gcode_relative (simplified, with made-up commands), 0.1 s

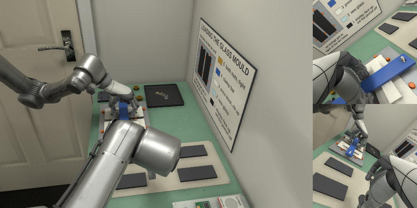R 622 -74 93, 2 12 -99, 17 98 12, 24, tips 15 23 122, 17 79 123, 7 47 80, -11 43 71. L 557 235 33, 0 0 -100, -100 0 0, 40, tips 14 -22 134, 26 -78 135, 7 -79 135, -11 -46 61. Base. Camera 556 -504 611, 14 80 -58, 99 -16 2

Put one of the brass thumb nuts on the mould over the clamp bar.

T1 G91 G1 X0.0 Y0.0 Z0.0 A0.0 B0.0 C0.0 S24.7
T2 G91 G1 X-0.3 Y-0.2 Z2.1 A0.0 B0.0 C0.0 S40.9
T2 M100 (middle) -1.0 0.7 0.7
T2 M100 (ring) 0.0 0.6 1.0
